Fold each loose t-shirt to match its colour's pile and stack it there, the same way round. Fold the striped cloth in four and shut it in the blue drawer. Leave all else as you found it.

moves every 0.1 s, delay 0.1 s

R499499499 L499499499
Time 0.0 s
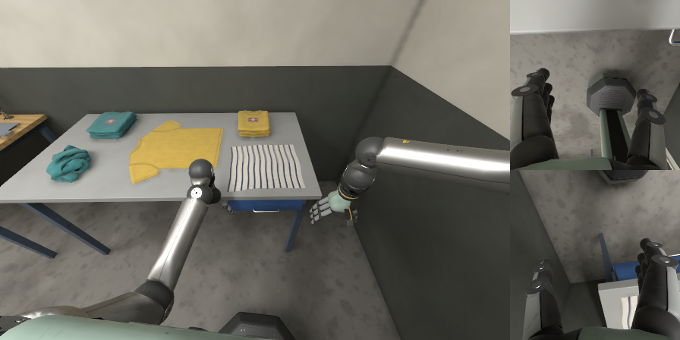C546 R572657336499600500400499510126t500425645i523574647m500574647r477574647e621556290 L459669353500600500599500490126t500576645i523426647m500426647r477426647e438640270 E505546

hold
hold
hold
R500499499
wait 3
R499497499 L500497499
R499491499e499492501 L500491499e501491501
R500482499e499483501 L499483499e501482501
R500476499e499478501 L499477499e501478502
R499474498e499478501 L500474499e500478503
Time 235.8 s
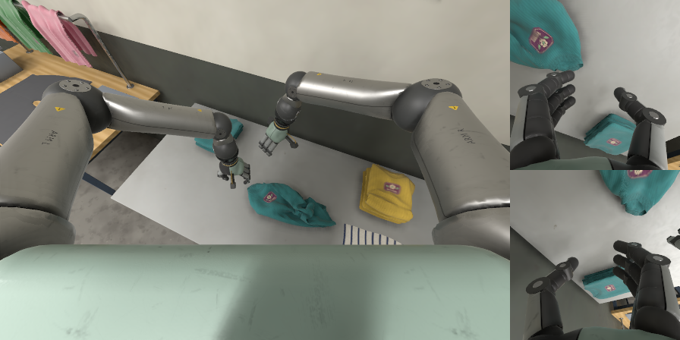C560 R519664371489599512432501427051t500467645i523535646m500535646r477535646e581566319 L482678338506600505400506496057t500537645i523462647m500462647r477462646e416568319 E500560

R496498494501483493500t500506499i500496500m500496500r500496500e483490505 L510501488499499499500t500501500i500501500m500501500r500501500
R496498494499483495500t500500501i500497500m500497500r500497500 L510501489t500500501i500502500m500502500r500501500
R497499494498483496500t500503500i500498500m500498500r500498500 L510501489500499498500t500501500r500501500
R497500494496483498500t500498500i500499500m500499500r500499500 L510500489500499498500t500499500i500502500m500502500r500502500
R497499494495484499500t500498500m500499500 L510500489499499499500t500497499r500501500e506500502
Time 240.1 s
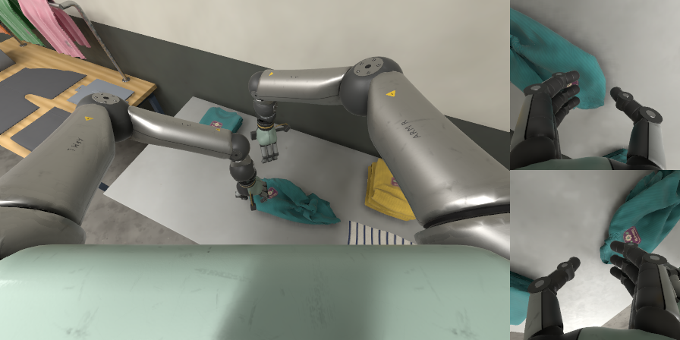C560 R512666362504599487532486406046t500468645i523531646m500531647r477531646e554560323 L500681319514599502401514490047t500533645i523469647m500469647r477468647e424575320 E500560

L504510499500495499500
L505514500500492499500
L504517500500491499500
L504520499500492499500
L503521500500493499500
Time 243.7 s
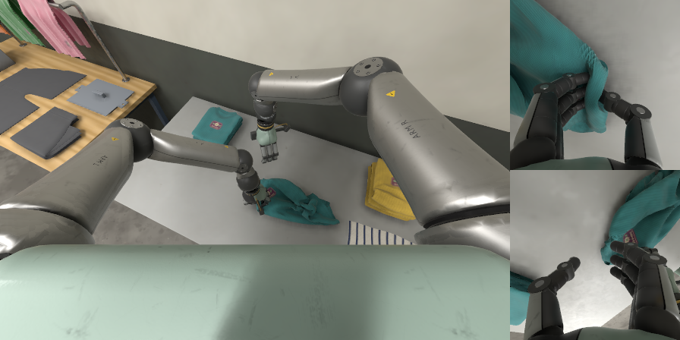C560 R512666362504599487532486406046t500468645i523531646m500531647r477531646e553560323 L505699321516599503405516474003t500506638i523486643m500486644r477487643e429588316 E500560

L502501499t500495499i500506499r500505500
L502501499t500493498i500507499m500508498r500505500
L502501500i500507499m500509497r500505499
L502501500t500490496i500507498m500510497r500506498
L502502499i500507499
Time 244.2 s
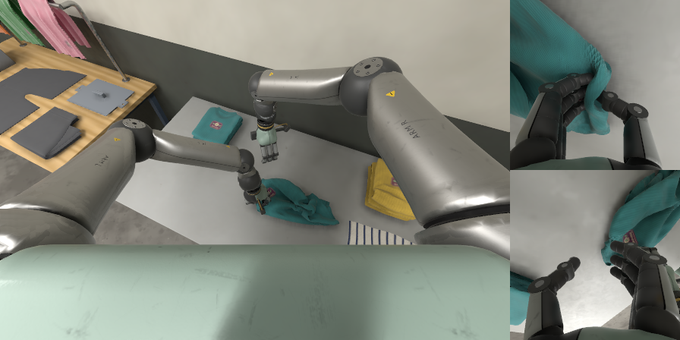C560 R512666362504599487532486406046t500468645i523531646m500531647r477531646e553560323 L506699321516599503405516474002t500506639i523491643m500486645r477491644e431589316 E500560

L502502499t500489496m500511497
L502501500t500489495m500512496r500505498
Li500506499r500506499
Lt500488494i500507498m500513495
Lr500506498
L500502499
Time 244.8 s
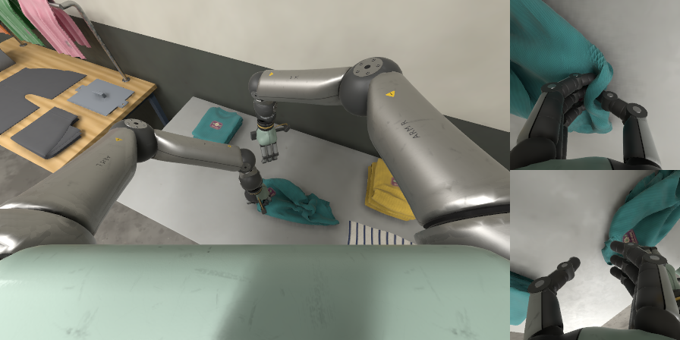C560 R512666362504599487532486406046t500468645i523531646m500531647r477531646e553560323 L507699321516599503405516474003t500506640i523492644m500486646r477493644e431589316 E500560

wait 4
R501504494499500501500 L499499498504502501500
R500509489 L498497497508505500500
R500513486498500501500 L498495497510508499500
R500514484497500501500 L497493496512510499500r500505498
R500516482497500501500 L497492495513511499500t500488494i500508497m500514495
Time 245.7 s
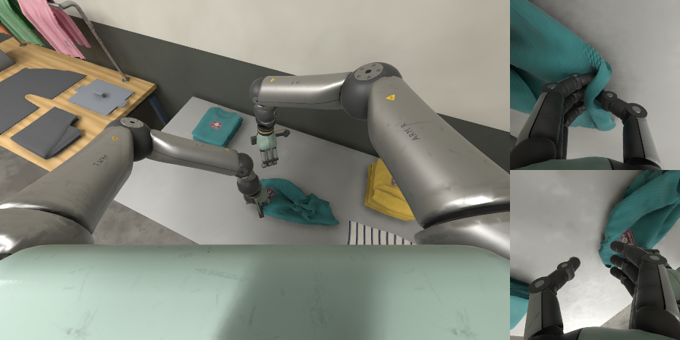C560 R511671357503599483532483407046t500468645i523531646m500531647r477531646e555563323 L506697320518597515403520487002t500506640i523491645m500486646r477494644e428587316 E500560

R500517482497500501500 L497491496513511499500
R500516483497500502500 L497491496513511499500t500488494
R500515484498500502500 L497492496512510499500e494492502
R500513486498500501500 L497493496510508500500
R501511488498500501500 L498494497508507500500t500488494r500504499
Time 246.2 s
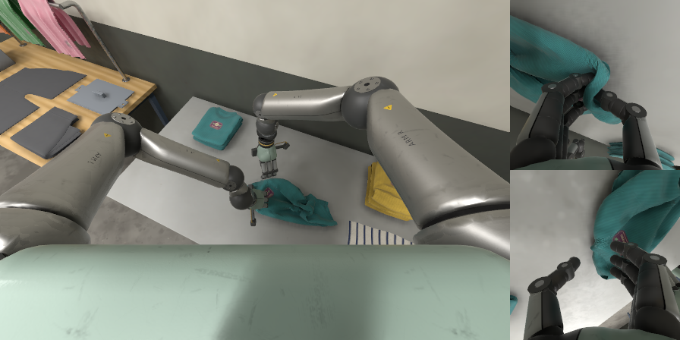C560 R511680348500598479532480408046t500468645i523531646m500531647r477531646e558569322 L504692319524592532403522510002t500505640i523492645m500486646r477495643e425584317 E500560

R501506492 L498496498505504499500
Li500509497
Lt500487494m500515495
R500499499
Lr500503498
R500499499 Lt500486493i500510496m500516494r500504498
L501500499
hold
L501499499m500517494
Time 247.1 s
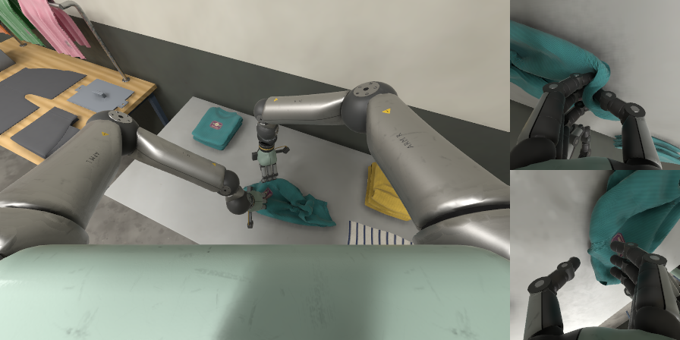C560 R511682347500597478532479408046t500468645i523531646m500531647r477531646e558571322 L504692319526590535404522514002t500505641i523492645m500485647r477498643e424583317 E500560

L501499499
hold
Li500510496r500503499
R500503496500500499500
R498510491501500498500
R497517489502500497500
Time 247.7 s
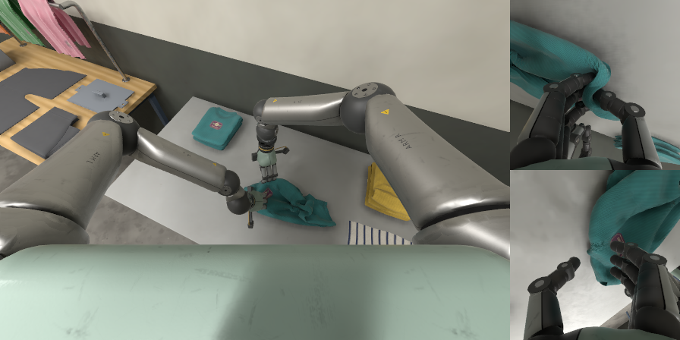C560 R511684345501598478532479408046t500468645i523531646m500531647r477531646e557572321 L504692319526590535404522514002t500505641i523492645m500485648r477498643e424584317 E500560

R498521491503500497500
R499523493502500498500
R500521496
R500515498 Lt500485492
R500506499
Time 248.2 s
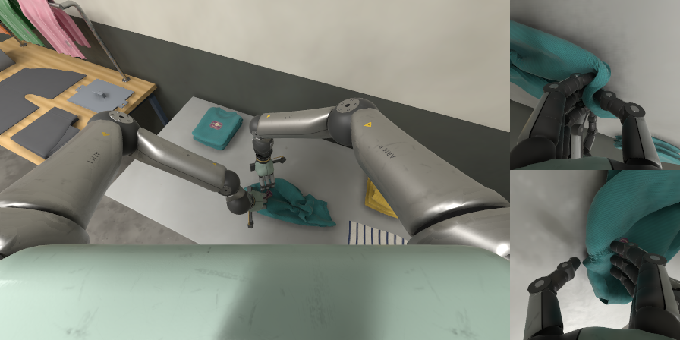C560 R510695343504598480532480407046t500468645i523531646m500531647r477531646e553579319 L504692319526590535404522514002t500505641i523493645m500485648r477498643e424584317 E500560

hold
R501499499 Lm500518493r500503499
hold
R501500499
R501501499
R500502498
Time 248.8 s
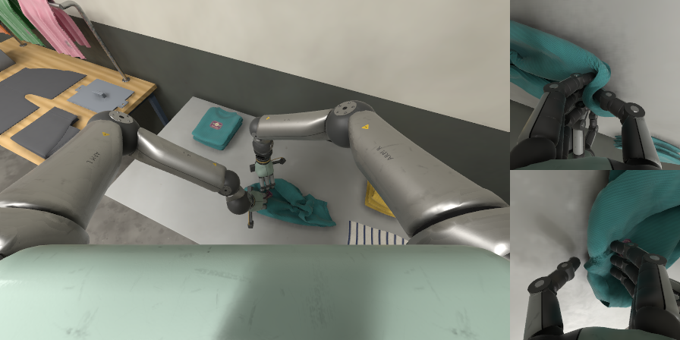C560 R510696343504598480532480407046t500468645i523531646m500531647r477531646e552580319 L504692319526590535404522514002t500505641i523492646m500485648r477498643e424584317 E500560

R500502498
R501503498
R501503498
R501502498
R501502498 Li500511495
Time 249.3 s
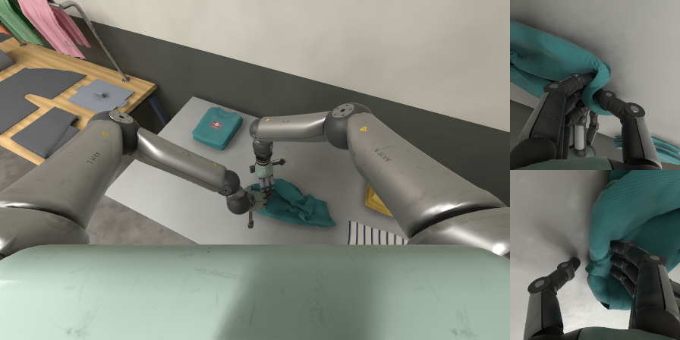C560 R510698343504598481532480407046t500468645i523531646m500531647r477531646e552581319 L504692319526590535404522514002t500505641i523492646m500485648r477498643e424584317 E500560

R501503498
Rr500499500
hold
Rt500498501
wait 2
R501502497t500501501i500497500m500497500r500497500
Rt500503500i500498500m500498500r500498500
R502502496t500509498i500495499m500495499r500495499
Rt500518495i500491498m500491498r500491498
R502501496t500517495i500491498m500491498r500491498
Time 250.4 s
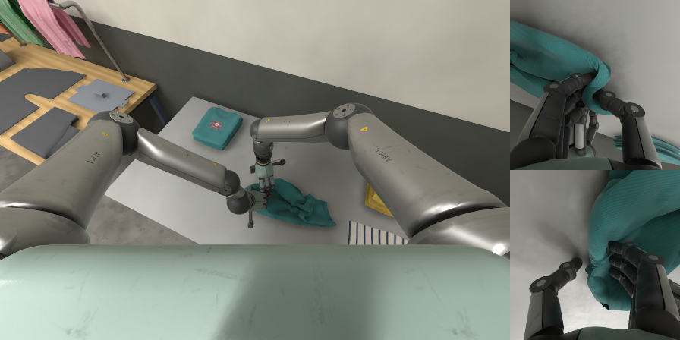C560 R510698342504598481532481407032t500476643i523526646m500526646r477526646e553581319 L504692319526590535404522514002t500505641i523493645m500485648r477498643e424584317 E500560

Rt500519494i500489498m500489498r500488498
R501499497t500515495i500490498m500489498r500489498
R501500497t500512496i500491498m500490498r500490498
R501501497t500509497i500492498m500491498r500491498
R501502497t500505499i500494499m500493499r500493499
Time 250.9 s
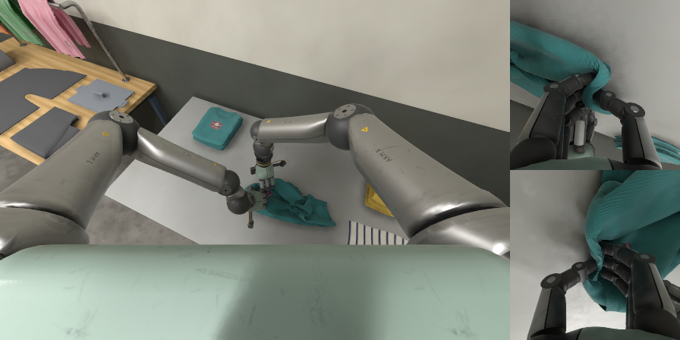C560 R511699341504598480532480407001t500496637i523512643m500515644r477513643e553581319 L504692319526590535404522514002t500505641i523493645m500485648r477498643e424583317 E500560

R501503498t500506499i500495500m500492499r500494500
R501502498i500496500
R501501497t500508497i500495500m500490498r500494499
Rt500509496i500495499m500489497r500493498
R501502498t500510496i500495499m500488496r500493498
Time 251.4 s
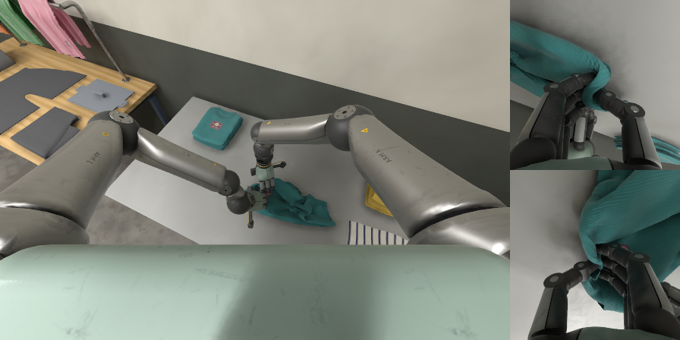C560 R511699340504598480532480407000t500497639i523507643m500514646r477508644e553582318 L504692319526590535404522514002t500505641i523493645m500485648r477498643e424584317 E500560

R501502498t500510495i500495499m500487496
Rt500511495i500495499r500494499
hold
Rm500486495
Rt500512494i500495499m500485495r500494498
hold
Rm500484495
Rt500512493i500495498
Rr500494498
Ri500495498
Rm500483494
Rt500513493
R502498500 L500496499500501501500
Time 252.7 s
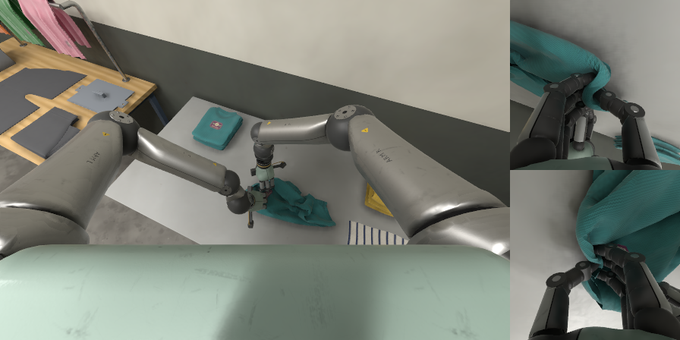C560 R511699340504598480532480407000t500498640i523504643m500515647r477505644e553582319 L504692319526590535404522514002t500505641i523493645m500485648r477498643e424584317 E500560

R503489501502498501500 L501490499500501502500
R504481503504497502500r500494498 L501485499500500502500
R505476504504496503500i500496499 L501482499500500503500
R504473504504495503500m500482493 L502480499500501503500
R505471505504495503500m500481493r500494497 L502479499500501503500i500510496e508488505
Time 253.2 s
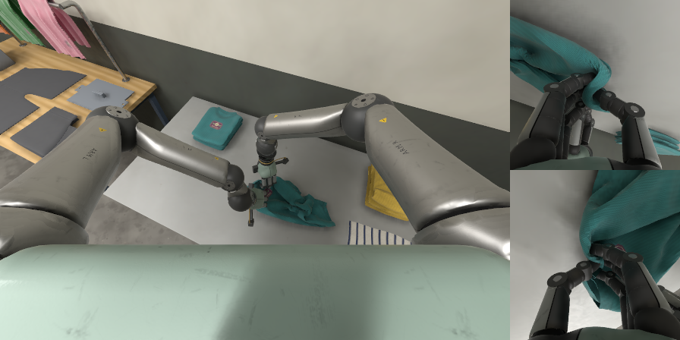C560 R512690342502599485538486409000t500499640i523499642m500516648r477503644e562574321 L504684319523591534403519516002t500505641i523493645m500485648r477498643e425580318 E500560

R505468506504495503500t500513492 L501478500500500504500e511487506
R506467507504495503500 L502476501500500504500e512485506
R506466508505495503500t500513493 L503473500500501504500r500504498
R507465508505495503500 L502472501500501505500
R507463509504495503500r500494498 L503471501501501505500
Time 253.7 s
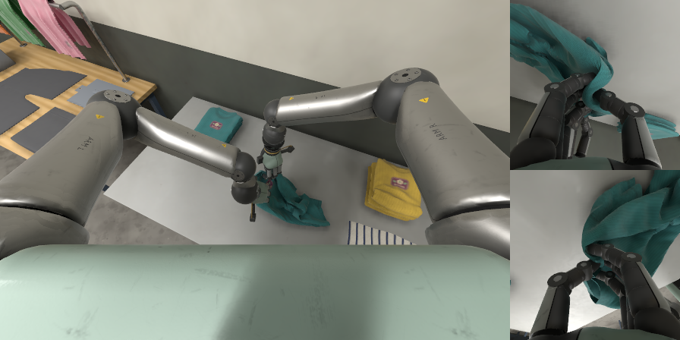C560 R515673345497600493547496412000t500499641i523499642m500516648r477503644e574561322 L505671320517593534402512517002t500505641i523493646m500485648r477498643e431572322 E500560

R508461510504495503500i500498500m500480493 L503468502502501505500
R508462510505496503500t500513492i500498499 L503467502502501505500e520469507
R508462510505496503500r500493497 L504467502501501505500e525455507
R509461511504496502500t500513492m500479492 L505466503501501505500e529447504
R510461512504496502500 L505465504502501505500e528444498
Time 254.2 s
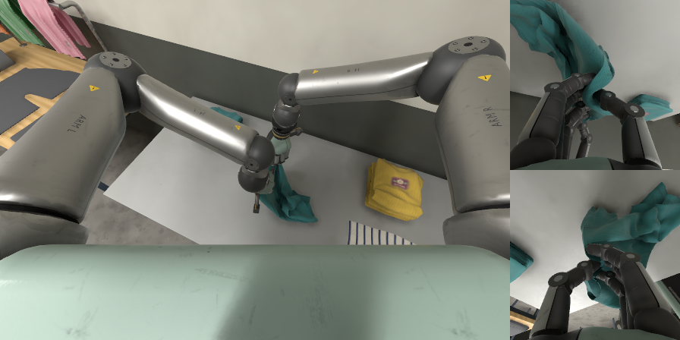C560 R519653350491600500555505416000t500500641i523497641m500516649r477504644e584548319 L507654323510592537402503519002t500504641i523493646m500485648r477498644e442552324 E500560

R509461513505496503500 L505464504502502505500e522451495
R509461512505497503500 L504465504501502505500e520454491
R509462513505497502500 L504465505501501505500e515457490
R509464514505496502500 L505465505501501505500e512463489
R510466513504496502500 L505466505501501505500e512462486
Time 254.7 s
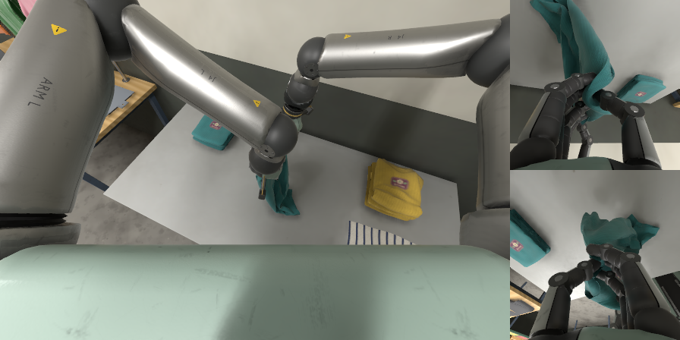C560 R523633356486599507561514422000t500500641i523497641m500516649r477504645e593537315 L510635328503591541403493521002t500504641i523494646m500485648r477496644e452528320 E500560

R510468513504497502500 L505467505501501504500e510466486
R509468513505498502500 L505468504501501504500e505475489
R508470512505498502500 L505469504500501504500e504477489
R508473511504497502500 L504471504500502504500e507474485
R508475512504497502500i500499500 L504472505501502503500e507473483
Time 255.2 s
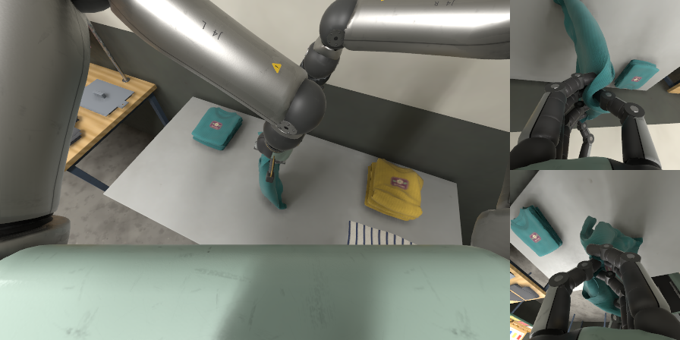C560 R528618361480597511565521427000t500500640i523497641m500516649r477504645e600530310 L513618333497590543404485523002t500505641i523494645m500485648r477495645e457512312 E500560

R507477511504498501500 L504475503501501503500
R507479510503499501500 L503477503500501503500
R505485508 L501483501500501502500
R503493505502500500500r500492497 L500492499
R501498503
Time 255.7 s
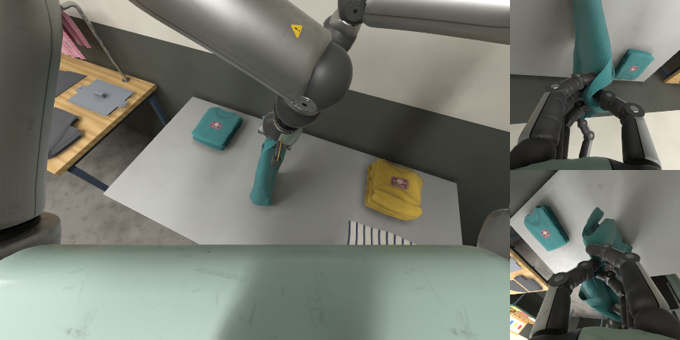C560 R530609365477596513566525430000t500500640i523497641m500516649r477503644e602527307 L515608336494589545405481524002t500505641i523494645m500485648r477494645e458505308 E500560

L498499496
hold
hold
Rt500513492
hold
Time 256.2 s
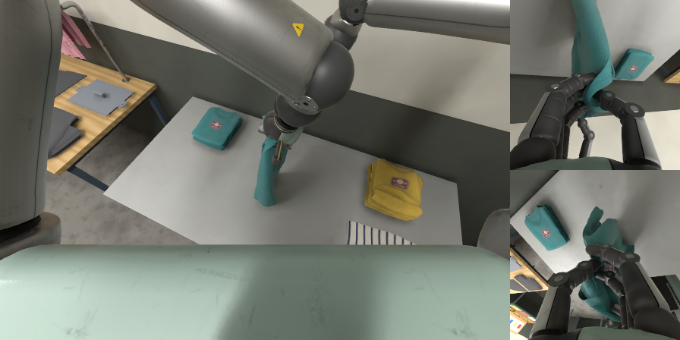C560 R530609365477596513566526430000t500500640i523497641m500516649r477503645e602527307 L515608336494589545405481524002t500505641i523494645m500485648r477494645e458505308 E500560

hold
hold
hold
hold
hold
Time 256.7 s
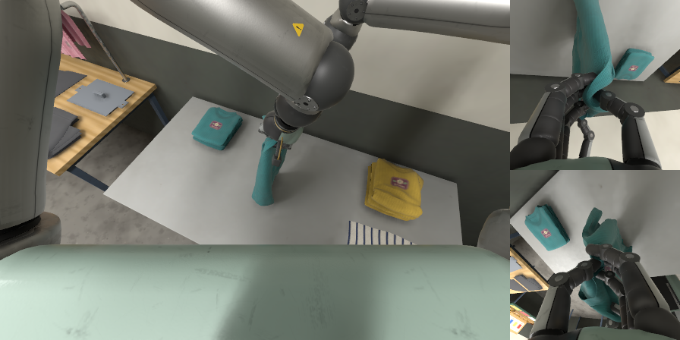C560 R530609365477596513566526430000t500500640i523497641m500516649r477503645e602527307 L515608336494589545405481524002t500505641i523494645m500485648r477494645e458505308 E500560

hold
hold
hold
hold
hold
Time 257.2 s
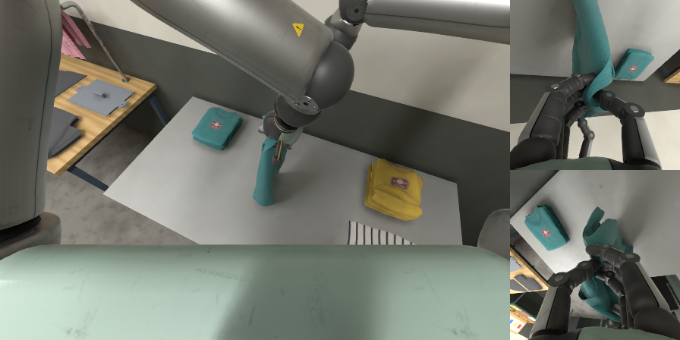C560 R530609365477596513566526430000t500500640i523497641m500516649r477503645e602527307 L515608336494589545405481524002t500505641i523494645m500485648r477494645e458505308 E500560

hold
hold
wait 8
R497496499502505501500 L495499503500504502500
R494494496503508502500 L493498509501507503500
R495495496503506501500 L494497506501505502500
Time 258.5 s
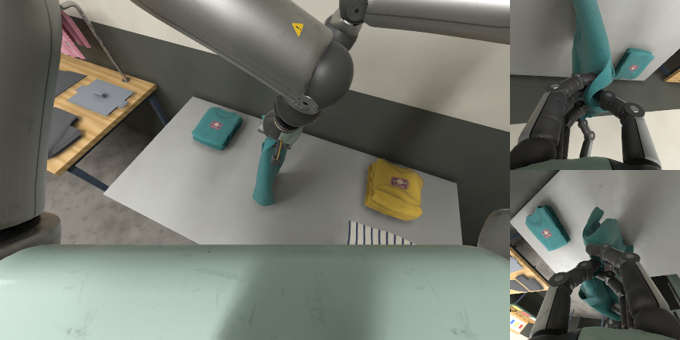C560 R529608364476596515563527427000t500500640i523497641m500516649r477502644e603527306 L514608338493589546406479527002t500505641i523494645m500485648r477496645e457505308 E500560

Rm500478492
L499499498500501500500
hold
Ri500499500 L500500499
R499499499500500500500m500478491
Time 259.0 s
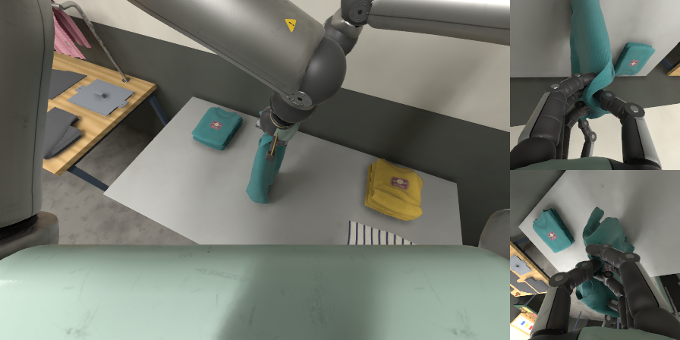C560 R528608364476596518560529426000t500500640i523496641m500516649r477500644e604527306 L513608339494588547407477530002t500505641i523494645m500485648r477497644e456504308 E500560

R499499499t500513492
hold
R499496499e498494500 L499496498e500496500
R499488499e498487500 L499489498e500489500
R499480499e498482501 L499481498e500483500
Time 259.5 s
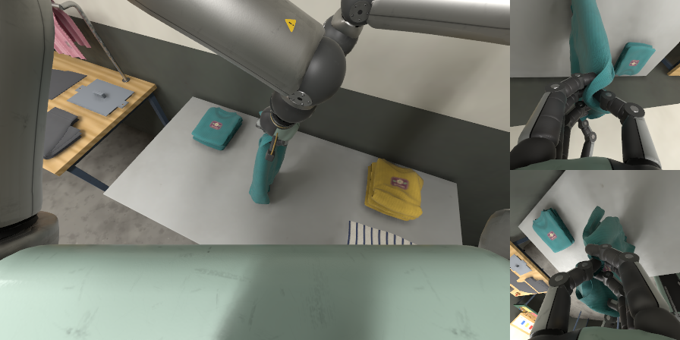C560 R528608364476596518560529426000t500500640i523496641m500516649r477500644e603526306 L513608339494588546407478530002t500505641i523494645m500485648r477497644e456503307 E500560

R499476499e499480501 L499476498e499480500
R499476499e499480501 L499477498e499480501
R499481499e499481502 L499482498e501483502
R499490500e498489502 L499490498e501490502
hold
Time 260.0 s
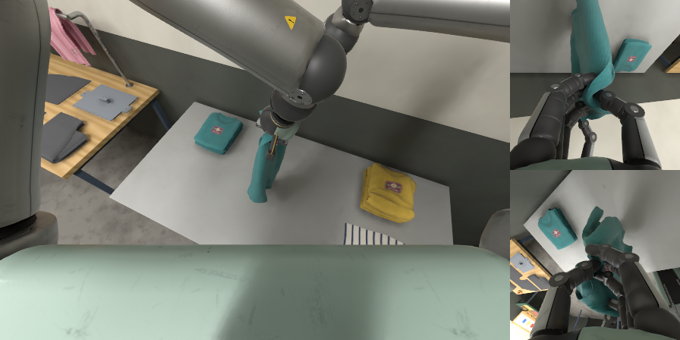C560 R528608364476595518560529426000t500500640i523496641m500516649r477500644e603526306 L514608339494588546407478530002t500505641i523494645m500485648r477497644e457504308 E500560

hold
hold
hold
hold
hold
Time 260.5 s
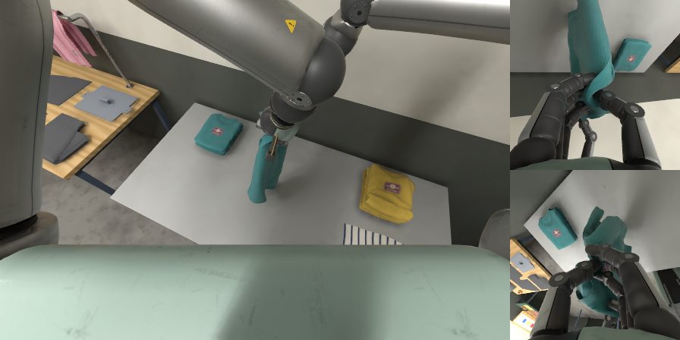C560 R528608364476596518560529426000t500500640i523496641m500516649r477500644e603527306 L514608339494588546407478530002t500505641i523494645m500485648r477497644e457504307 E500560

hold
hold
L499499499
R499498500 L498499500 B499499500
R498498501 L497499500 B498498501
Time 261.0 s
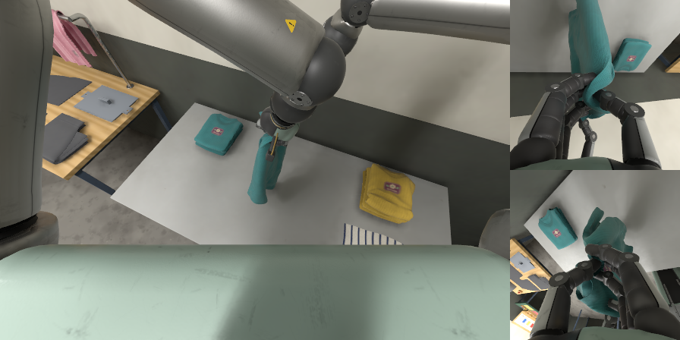C560 R528608364476596518560529426000t500500640i523496641m500516649r477500644e603527306 L514608339494588546407478530002t500505641i523494645m500485648r477497644e457504307 E500560

R497498502500501500500 L496499500 B497496502
R496498502 L495499501500501500500 B496495502
R496499503 L495499503 B495494502
R496499504501501500500 L494499504 B494492503
R495499505 L494499505500501500500 B493491504
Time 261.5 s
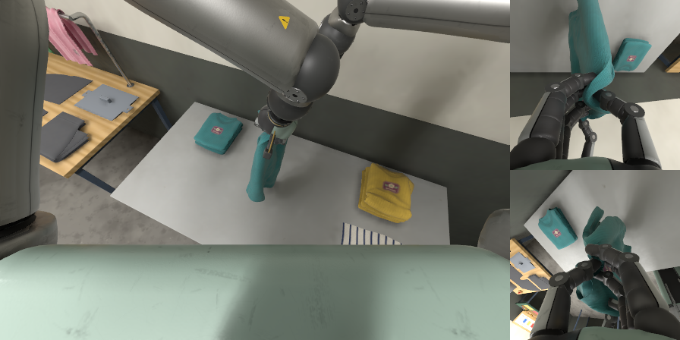C560 R527608366476596517560529425000t500500640i523496641m500516649r477500644e602527307 L512608341494588546408478531002t500505641i523494645m500485648r477497644e455504307 E500560

R494499506 L494499506 B492491504
R494499507500501500500 L493499506 B492490504
R493499507 L491499507500501500500 B491489504
R493499508500502500500 L491500508 B490489505
R493499508 L492500508500501500500 B490488505
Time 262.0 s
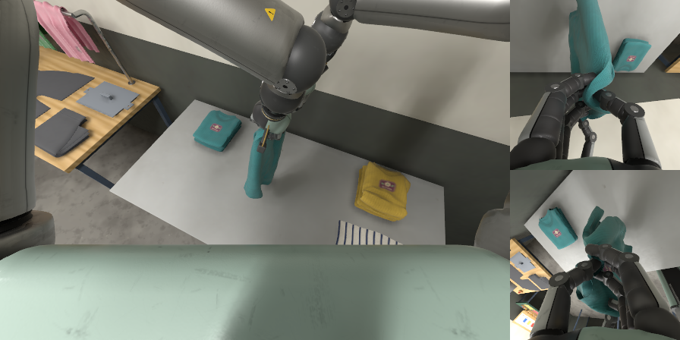C560 R524608370476595518559529424000t500500640i523496641m500516649r477500644e597527309 L509608346495589546408478532002t500505641i523494645m500485648r477497644e450505308 E500560

R493498507501501499500r500495497 L492499507501502500500 B490487505
R494499508 L491499508 B490487505
R493499509501501500500 L491499509500501500500 B490488505
R493499509500502500500r500495498 L491499509 B490488505
R493499509 L491499509500501499500 B490488505
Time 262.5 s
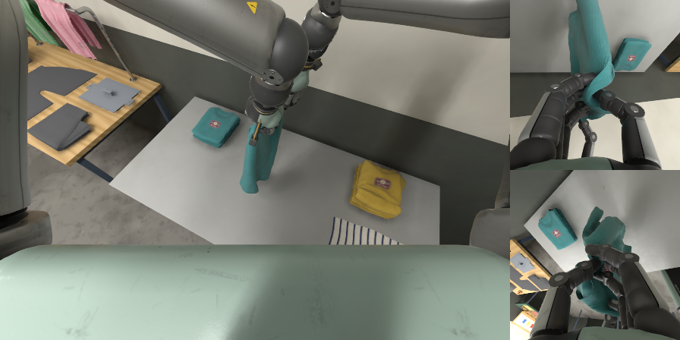C560 R520608375477595519557529423000t500500640i523496641m500516649r477500643e592527312 L505608351496588547409477534002t500505641i523494645m500485648r477498644e445506309 E500560

R493499508501501500500 L492499508 B490488505
R494499507501501500500 L492498508500501500500 B490488504
R495499506 L493499506 B491489504
R495500506500501500500 L493499506500501500500 B492490504
R495500506 L493499506e495500500 B493491504
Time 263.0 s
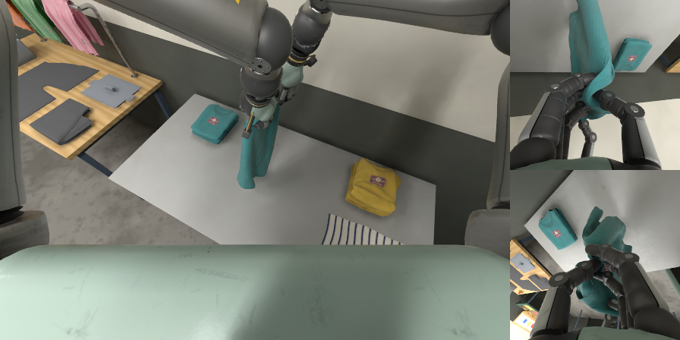C560 R517608380477595519556529422000t500500640i523496641m500516649r477500643e587527314 L501608356497588547409478536002t500505641i523494645m500485648r477497644e441506310 E500560

R495500506 L493500506500501500500 B493492503
R496499505501501500500 L494499505 B494493503
R497499503 L495499503 B495495503
R497499502500501500500 L496499502 B496496502
R498500501 L497499501500501500500 B497496501
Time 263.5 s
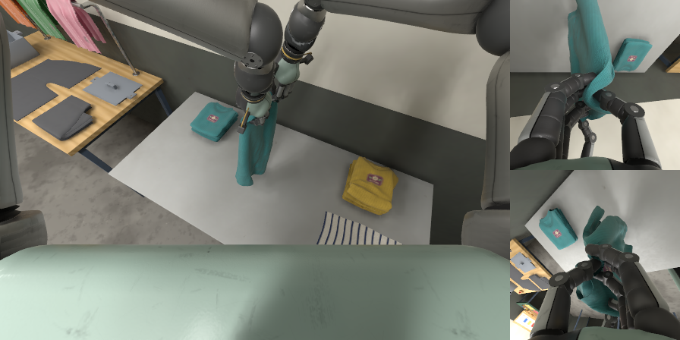C560 R515608383477595520555529421000t500500640i523496641m500516649r477500643e583528316 L499608359497588546410478537002t500505641i523494645m500485648r477497644e439506310 E500560

R499499501 L497499500
hold
hold
hold
R500499498
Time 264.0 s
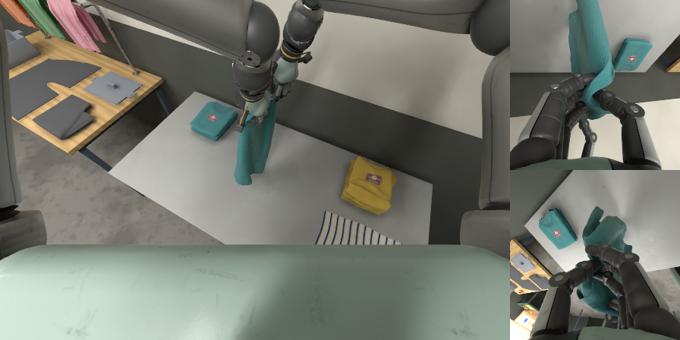C560 R515608383477595519554529421000t500500640i523496641m500516649r477500643e583528316 L499608360498589546410478538002t500505641i523494645m500485648r477498644e439506310 E500560

hold
hold
hold
hold
hold
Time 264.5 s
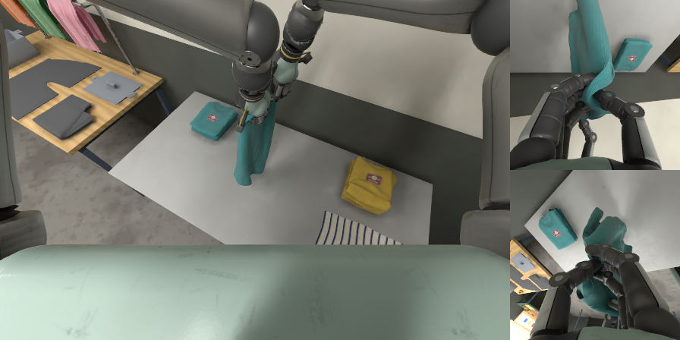C560 R515608383477595519554529421000t500500640i523496641m500516649r477500643e583528316 L499608360498589546410478538002t500505641i523494645m500485648r477498644e439506310 E500560

R499499498
hold
L499499498
hold
hold
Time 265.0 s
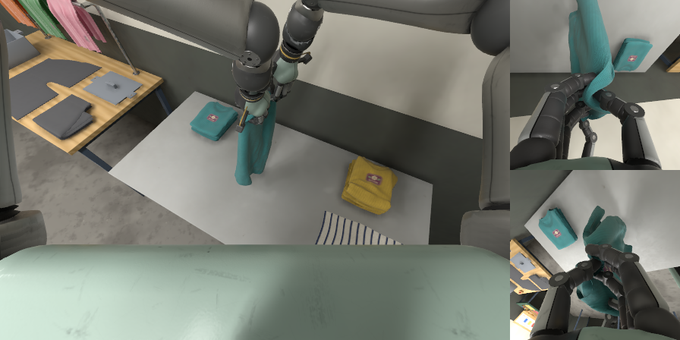C560 R515608383477595519554529421000t500500640i523496641m500516649r477500643e583528316 L499608360498589546410478538002t500505641i523494645m500485648r477498644e439506310 E500560

hold
R500497498502503502500 L496497500502503501500
R499495497503507503500 L492495502504507503500
R498494495504509504500 L490494503505509504500
R496493495505510504500 L489493503505511504500
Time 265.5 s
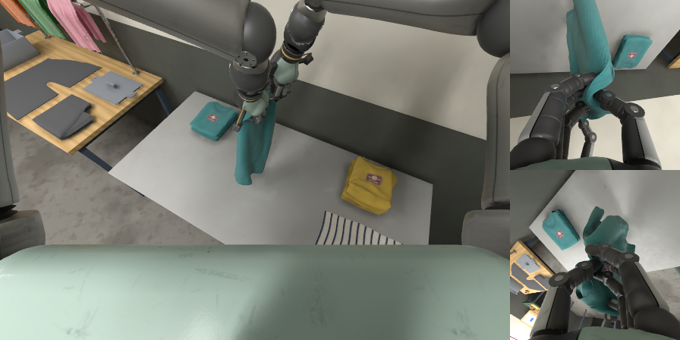C560 R514607383476594524548533419000t500500640i523496641m500516649r477500643e587528314 L497607361499587550413474543002t500505641i523494645m500485648r477498644e436505309 E500560

R496492495506512505500 L488492504505512505500
R495491495506513506500 L487491505506512506500
R495492494506513506500 L487491506507513506500
R495491495507514506500 L487491506507514505500
R494491494507515506500 L486490506508515505500i500510496e480496493
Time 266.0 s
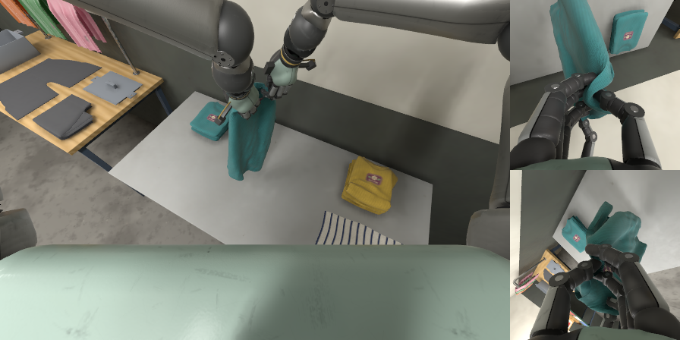C560 R512602381474588540524546415000t500501640i523496641m500516649r477499643e594530312 L491603365503581559429460558002t500504641i523494645m500485648r477499643e428502307 E500560

R493490494508515505500 L485489507508515506500
R492490494509515504500 L485490507509515505500
R492490494509515503500 L486490507510515503500e463510495
R492490494509514502500 L486490507509515502500m500519493e457518496
R491490494509514502500 L486490507509514502500e454524495
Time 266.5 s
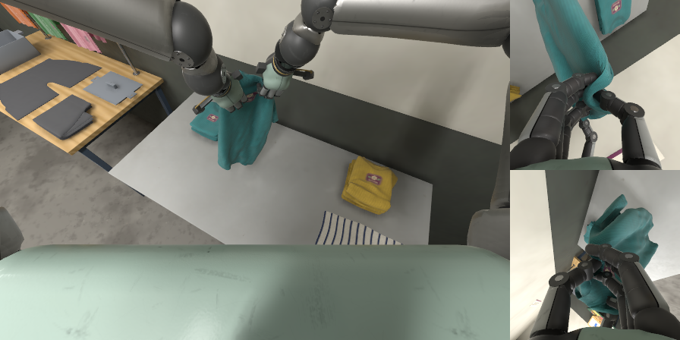C560 R509597379481578559496560420000t500501640i523496641m500516649r477498643e590528313 L484598370515571569451445567002t500504641i523495645m500485648r477499643e411504303 E500560

R491490495509514502500 L488490507509513502500e456527494
R493491495508513502500 L489491507509513502500t500485492e461524491
R494491495508512502500t500513492e471485503 L491491506508512502500e464523490
R495492495507511502500e469479500 L493492505507511502500e468525491
R495492495506510501500e469479498 L494493505506510502500e474521491
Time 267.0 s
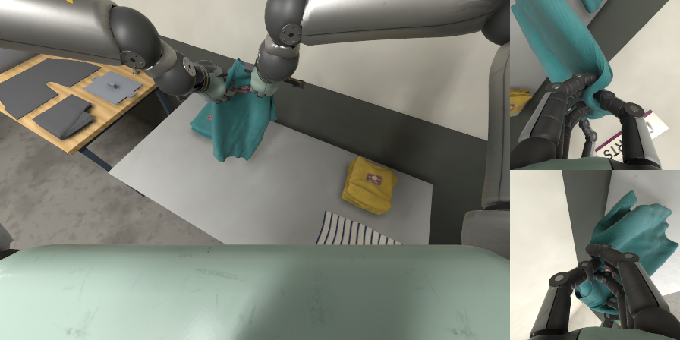C560 R505593377494567574475571434000t500501640i523496641m500516649r477498643e577520315 L479593374530561574469433568001t500504641i523495645m500485648r477499643e391517298 E500560

R496494496505508501500e471482497 L494494504505508501500e481515491
R499496498503505501500e483489497 L497495502504505500500t500485491e490508495
Le498503499
L503499499
hold
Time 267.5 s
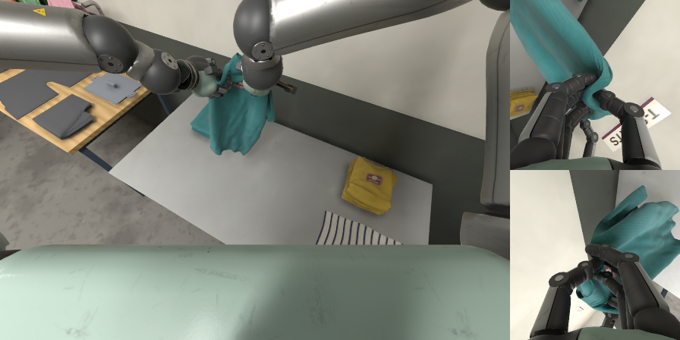C560 R504591377500563578468574441000t500501640i523496641m500516649r477498643e570515314 L477591376537556574477428566001t500504641i523495645m500485648r477499643e386520295 E500560

hold
R500499498
hold
hold
hold
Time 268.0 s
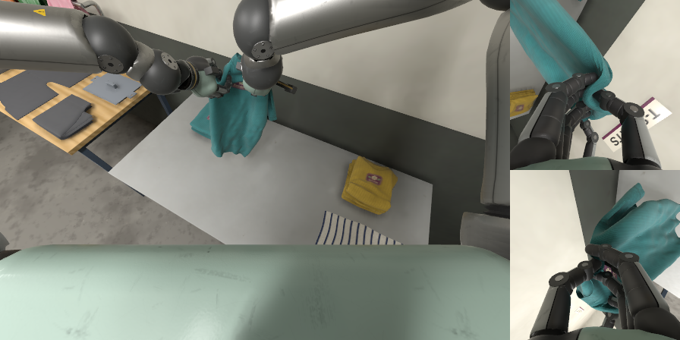C560 R504591377500563578468574441000t500501640i523496641m500516649r477498643e570515314 L477591376537556574477428566001t500504641i523495645m500485648r477499643e385520295 E500560

hold
hold
hold
hold
hold
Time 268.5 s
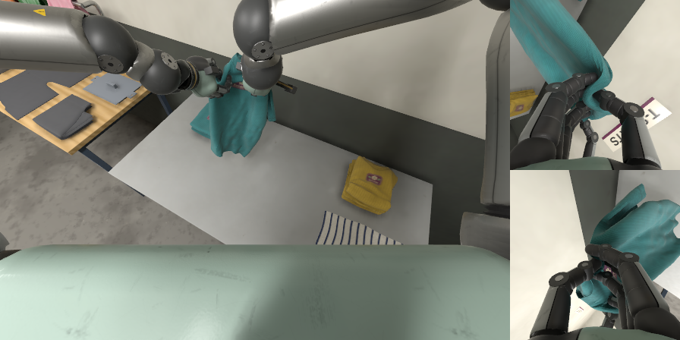C560 R504591377500563578468574441000t500501640i523496641m500516649r477498643e569515314 L477591376537556574477428566001t500504641i523495645m500485648r477499643e385520295 E500560

hold
hold
hold
hold
hold
